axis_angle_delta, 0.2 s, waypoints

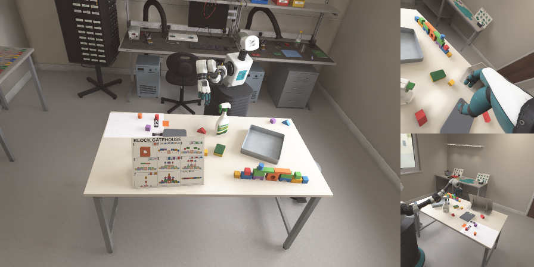R 552 -617 333, 0 0 -100, 98 -21 0, 51, tips 15 14 125, 24 80 126, 7 80 125, -10 40 66, -21 39 59. Base. Camera 1796 -1390 1256, -66 41 -63, 45 89 10

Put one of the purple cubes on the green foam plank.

position: -0.1 0.3 0.1; rotation: -0.71 0.48 -0.52 0.6; gripper: 5.0; thumb: 0.0 0.0 0.0; index: 0.0 0.0 0.0; middle: 0.0 -0.1 0.0; ring: 0.0 0.0 0.0; little: 0.0 0.0 0.0
base: 1.3 -2.4 -3.5
